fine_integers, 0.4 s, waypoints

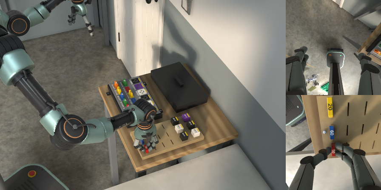R 376 -571 21, 4 -2 -100, 89 -45 5, 7, tips 0 -13 146, 12 12 147, -12 11 147. L 617 69 195, 0 0 -100, 0 -100 0, 126, tips 0 75 145, 12 -74 147, -12 -74 147. Base. Camera -318 -1155 1243, 53 46 -71, 66 -75 1
37607,-57106,2065,26402,16274,437,675,0,-1250,14561,1152,1164,14693,-1151,1106,14711,61710,6919,19546,-31396,-6,38,12610,0,7515,14544,1152,-7409,14653,-1151,-7409,14653,0,0,0

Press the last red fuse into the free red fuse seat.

37667,-57125,2845,26405,16274,444,0,0,2555,11764,1151,-1928,12903,-1151,-1998,12840,61704,6920,19553,-31406,-6,17,12610,0,7516,14543,1151,-7410,14652,-1151,-7410,14652,14,13,0
